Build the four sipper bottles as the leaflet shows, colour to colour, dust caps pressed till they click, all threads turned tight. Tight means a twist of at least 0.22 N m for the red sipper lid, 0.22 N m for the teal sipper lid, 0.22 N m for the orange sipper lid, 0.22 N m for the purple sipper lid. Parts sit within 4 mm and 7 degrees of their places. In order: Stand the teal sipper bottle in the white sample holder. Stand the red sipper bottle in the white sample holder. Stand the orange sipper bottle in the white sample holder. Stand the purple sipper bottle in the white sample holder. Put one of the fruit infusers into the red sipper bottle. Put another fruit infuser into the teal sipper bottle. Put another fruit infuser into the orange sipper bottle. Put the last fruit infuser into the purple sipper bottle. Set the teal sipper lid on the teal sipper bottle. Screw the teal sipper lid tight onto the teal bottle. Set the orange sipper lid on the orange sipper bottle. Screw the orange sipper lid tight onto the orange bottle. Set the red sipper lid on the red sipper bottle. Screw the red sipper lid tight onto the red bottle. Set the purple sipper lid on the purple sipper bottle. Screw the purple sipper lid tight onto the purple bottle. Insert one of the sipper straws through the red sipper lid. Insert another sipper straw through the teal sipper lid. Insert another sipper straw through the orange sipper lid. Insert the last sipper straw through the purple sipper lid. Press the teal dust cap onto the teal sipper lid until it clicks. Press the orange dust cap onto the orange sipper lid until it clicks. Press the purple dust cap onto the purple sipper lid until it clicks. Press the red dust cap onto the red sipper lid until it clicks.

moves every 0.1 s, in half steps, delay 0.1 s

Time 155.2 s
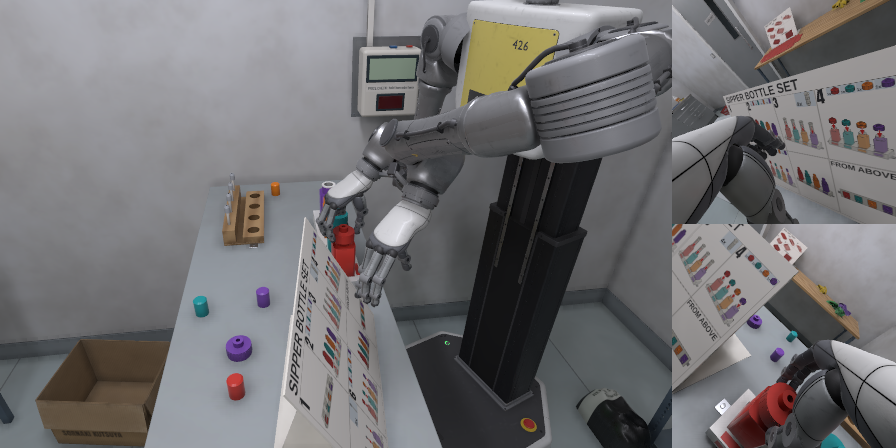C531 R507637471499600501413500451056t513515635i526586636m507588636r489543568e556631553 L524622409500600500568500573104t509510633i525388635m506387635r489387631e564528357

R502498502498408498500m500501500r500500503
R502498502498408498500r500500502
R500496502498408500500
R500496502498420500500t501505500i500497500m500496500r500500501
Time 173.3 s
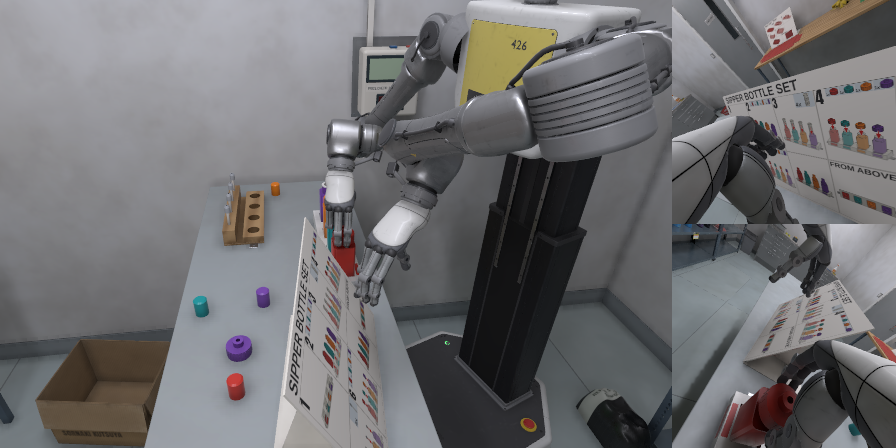C531 R507637471499600501494501400052t513517634i526585636m507585636r489543571e524612578 L524622409500600500568500573104t509510633i525388635m506387635r489387631e564528357

R502498500t501504500i500494500m500495500
Rm500495500
Rt500499500i500498500m500500499
Rt500505499i499498499m500498499
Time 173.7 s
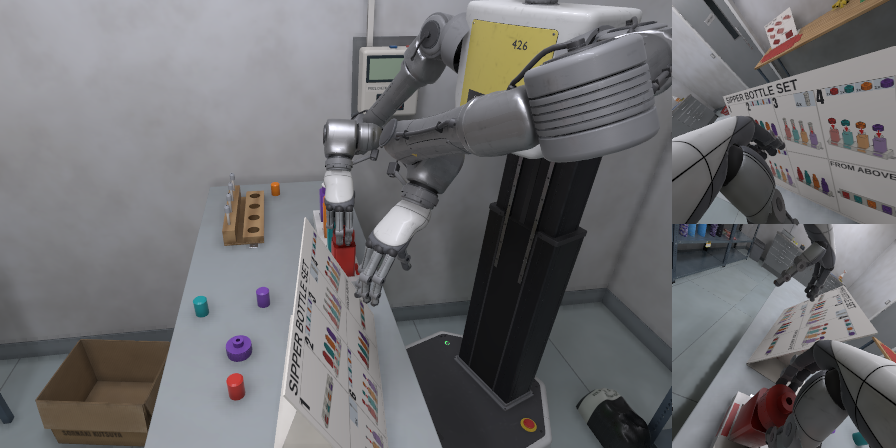C531 R507637471500600500495500400047t513518634i526581636m507581636r489543571e523612578 L524622409500600500568500573104t509510633i525388635m506387635r489387631e564528357

R502500500500512500500t501512498i499495499m500495498r500500497
R502498500500530500500t501518497i499493498m500492498
R504498501500554500500t501516498r500500497
R504500499500576502500t501516498i499492499m500492499r500500497
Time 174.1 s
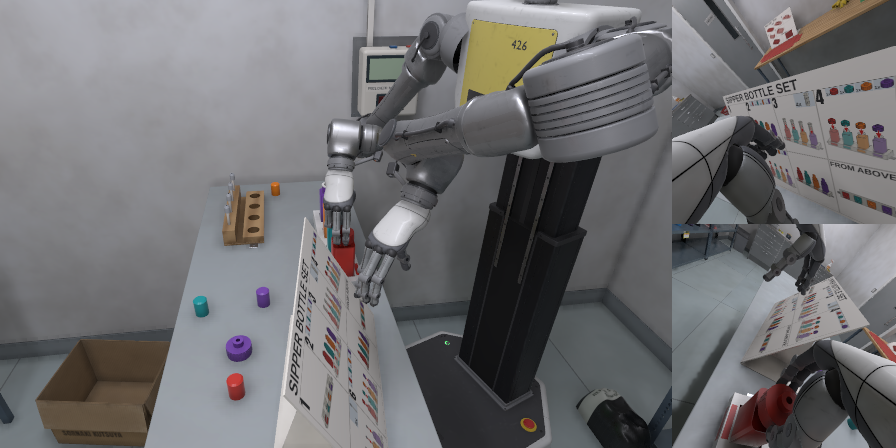C531 R507637471501600500473500404044t514520634i526581635m507581635r489543568e531617576 L524622409500600500568500573104t509510633i525388635m506387635r489387631e564528357

R504500499502588502500t501515497m500492498r500500497
R504498499502590502500t501515497i499491499r500500497
R502500498502592502500t501515498m499491498r500501497
R502500500502592502500t501514498i499492499m499492498
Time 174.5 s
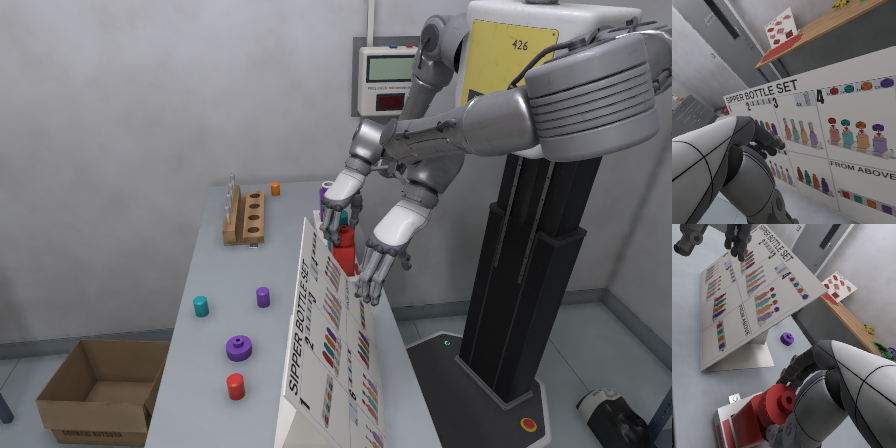C531 R507637471501600499419500442044t514520634i526580635m507581635r489544564e552630559 L524622409500600500568500573104t509510633i525388635m506387635r489387631e564528357

R504498501502580502500t500507499i500496499m500496499r500500499
R504498499502560500500t500501500i500501500m501501500r500499502
R504498501502536500500t500500499
R502498500502512502500t500499500i500501500m500501500
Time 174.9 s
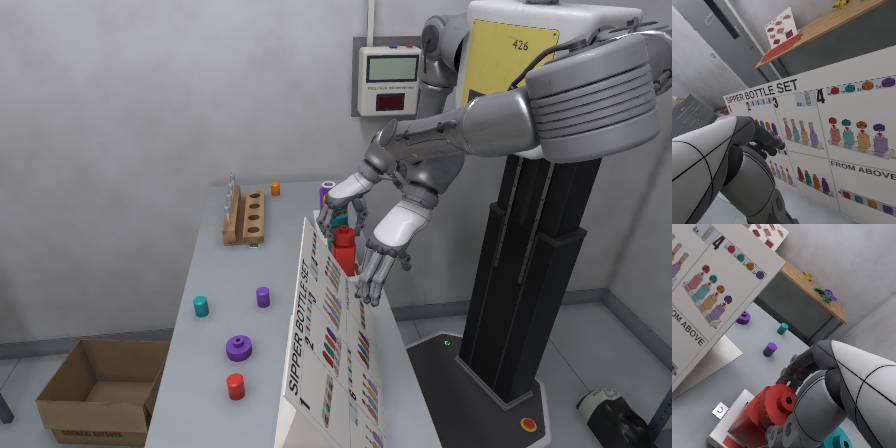C531 R507637471501600499401500484047t513518634i526582635m507582635r489543565e563633543 L524622408500600500568500573104t509510633i525388635m506387635r489387631e564528357

R502498502502490502500i500501500m500501500
R502500502502472500500t500499500i500502500m500502500e472496531
R502500502500464500500t499496500i500506500m500505500
R500498502500466500500t499495500i500506500m500506500r500500503
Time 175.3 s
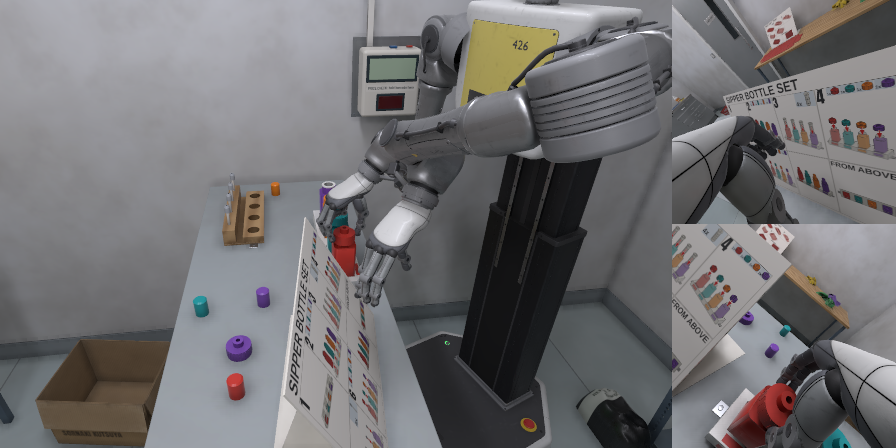C531 R507638471500600500405500468051t513517634i526584635m507584635r489543566e559632549 L524622409500600500568500573104t509510633i525388635m506387635r489387631e564528357

R500498502500468500500r500500504
R502498502498470500500r500500504
R502498502498470500500r500500503
R502498500500470500500
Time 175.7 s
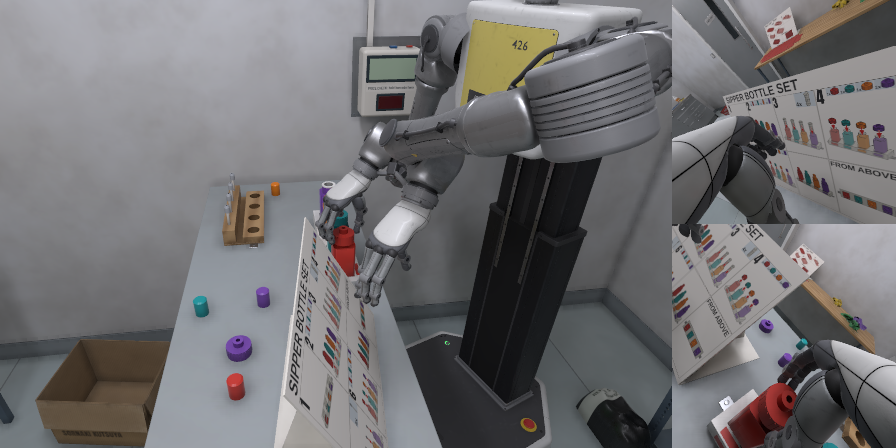C531 R507637471499600500415500447060t512513634i526588635m507589635r489543570e554631556 L524622409500600500568500573104t509510633i525388635m506387635r489387631e564528357

R502498500500454498500
R502500502498430498500
R500498502498416500500e405446584
R499498504498410500500t500501500
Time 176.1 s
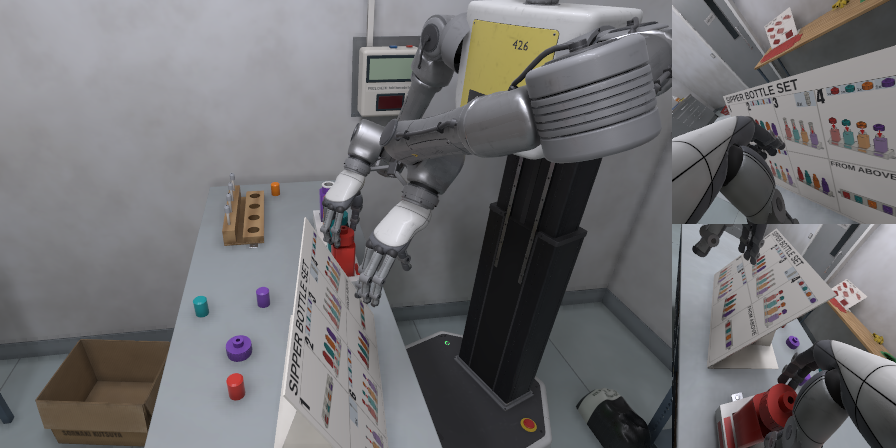C531 R507638471499600501450501413060t512513634i526588635m507589635r489543571e540623569 L524622409500600500568500573104t509510633i525388635m506387635r489387631e564528357

R499496504498422498500t501504500i500496500m499496500
R500496502498442498500t501505500i500495500m499495500
R502496500498464498500t501505500i500495500m500495500
R504496501498484498500t501504500i500495500m500495500
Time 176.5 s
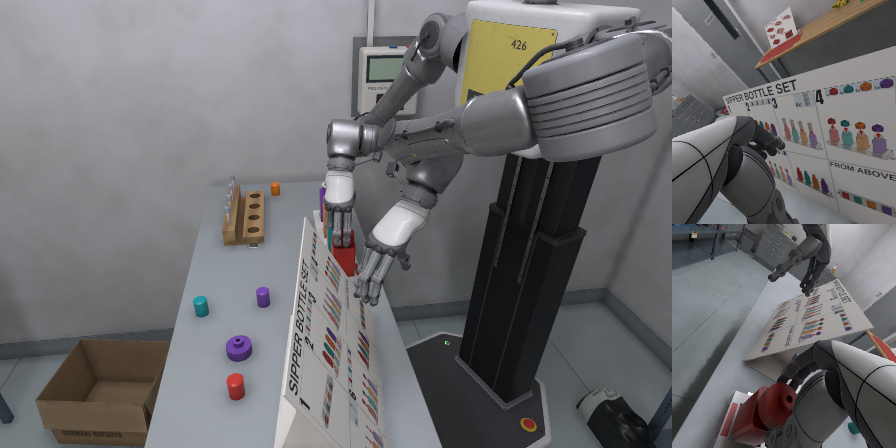C531 R507638471499600501494501400051t513517634i526584635m507584635r489543571e523612578 L524622409500600500568500573104t509510633i525388635m506387635r489387631e564528357

R502498500t501504500i500495500m500495500
Rt501504500i500495500m500495500
Rt500501500i499499500m500499500
Rt500507499i499498499m500497499r500500499
R502500500500512500500t501517497i499493499m500493498r500500497
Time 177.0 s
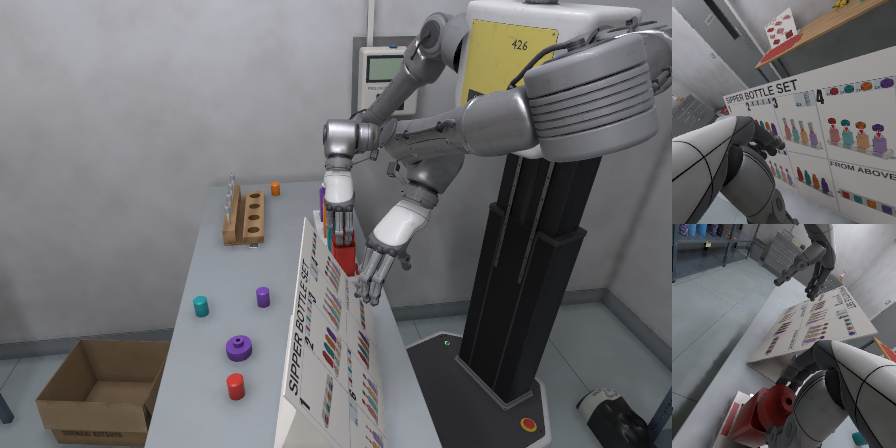C531 R507637471500600500495500400047t513518634i526581636m507582636r489543571e523611578 L524622409500600500568500573104t509510633i525388635m506387635r489387631e564528357

R502500500500528500500t502528494i499487498m500487496
R504498501500546500500t502531492i499485497m500485495r500500497
R504498501500560502500t503531492i498483497m499483495r500500497e572554461
R504498499500558502500t503531491i498483496m499482495r500500497
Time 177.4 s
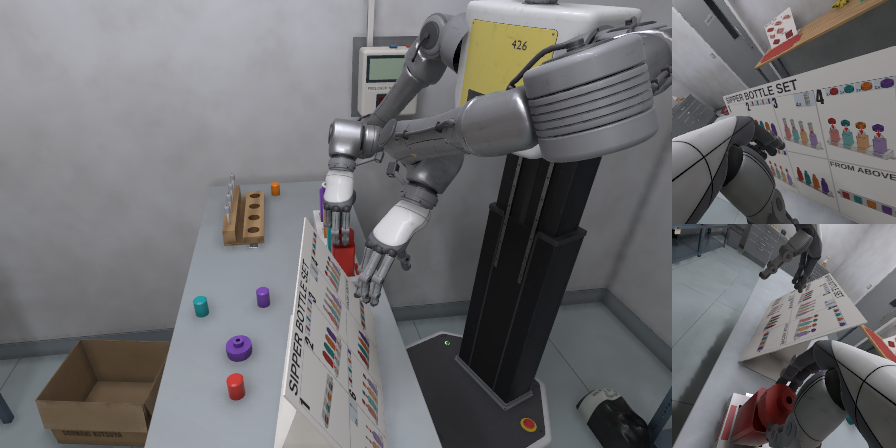C531 R507637471501600500470500405044t514521634i527580635m507581635r489543567e534619574 L524622409500600500568500573104t509510633i525388635m506387635r489387631e564528357

R504500499502546502500t503531491r500500497
R502500500502540502500t503532491m500484495r500501497
R502500500502538500500t503532491r500501497
R502498500500538500500t503532491
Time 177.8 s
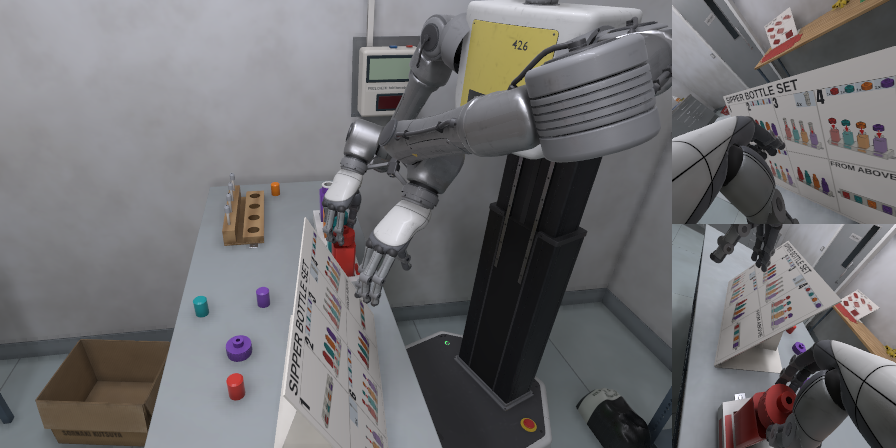C531 R507637471500600500439500421043t514521634i527579635m507581635r489544563e544626566 L524622409500600500568500573104t509510633i525388635m506387635r489387631e564528357

R502498500500538502500t503532491r500501498
R504500501502538502500t503532491
R502500500502536500500t503532491r500501499
R502500500502536500500t503532491r500502499
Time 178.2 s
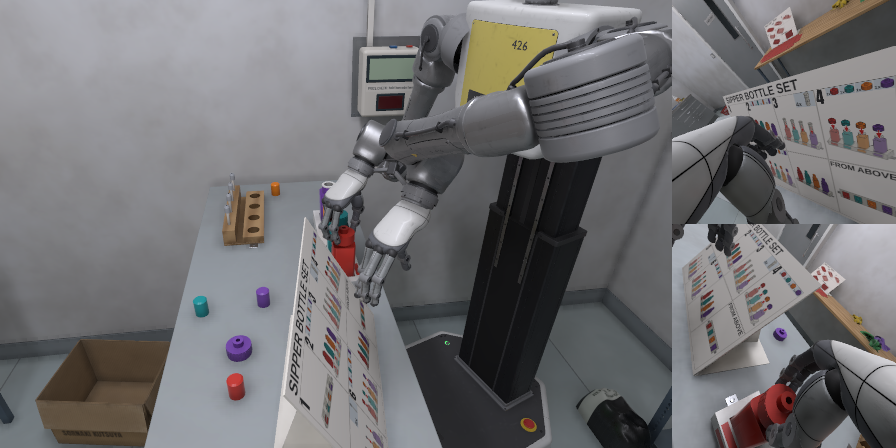C531 R507637471500600500419500441043t514521634i527579635m507581635r489545561e553630558 L524622409500600500568500573104t509510633i525388635m506387635r489387631e564528357

R502500500502538500500t503532491
R502498500502538500500t503532491
R504498501500538500500t503532491
R504498501500536502500t503532491
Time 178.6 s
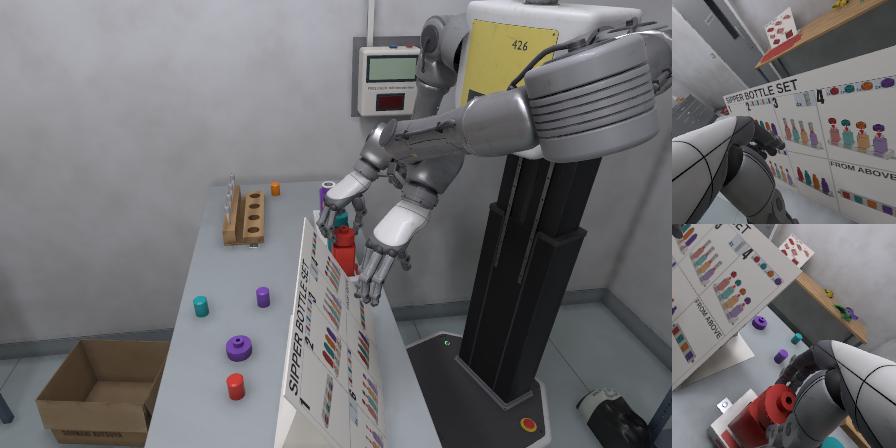C531 R507638471501600500406500466043t514521634i527579635m507581635r489547560e560632548 L524622409500600500568500573104t509510633i525388635m506387635r489387631e564528357

R502498500502532502500t503532491
R502498502502522500500t503532491e503502472
Rt503532491
R502498500500504500500t503532491i496484496
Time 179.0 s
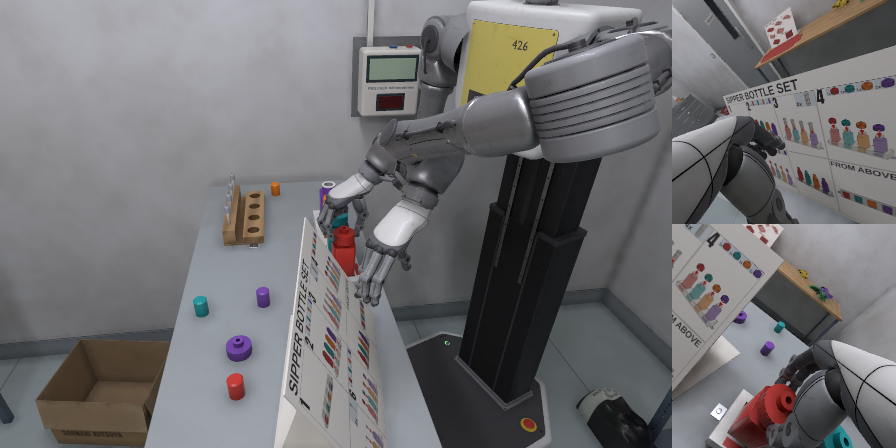C531 R507638471500600500401500484043t514521634i528579635m507580635r489547560e562633544 L524622408500600500568500573104t509510633i525388635m506387635r489387631e564528357

Rt503532491
R502498502500500500500t503532491
Rt503532491
Rt503532491
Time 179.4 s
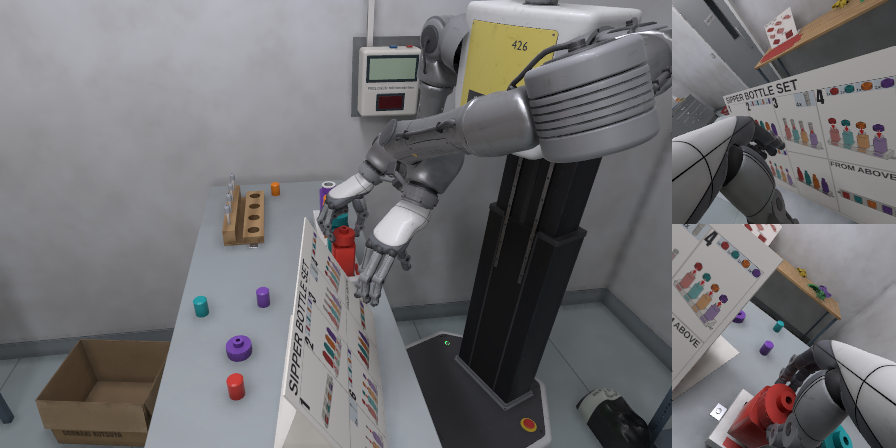C531 R507638471500600500401500483043t514521634i527579635m507580635r489547560e562633544 L524622409500600500568500573104t509510633i525388635m506387635r489387631e564528357

Rt503532491
Rt503532491
Rt503532491
R502498500500514500500t503532491
R502500500500528500500t503532491
R504500501500526500500t503532491i496483496
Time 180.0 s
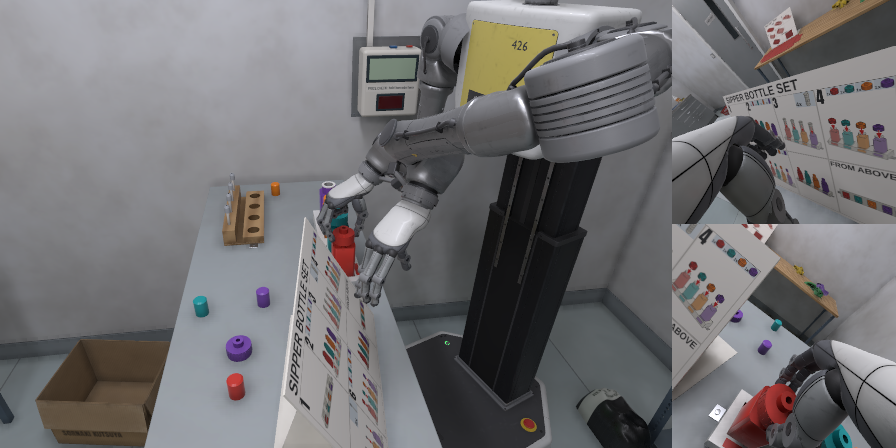C531 R507638471500600500400500492043t514521634i527579635m507580635r489547560e563633541 L524622409500600500568500573104t509510633i525388635m506387635r489387631e564528357

Rt503532491
Rt503532491
Rt503532491
Rt503529493i497485497m499485496
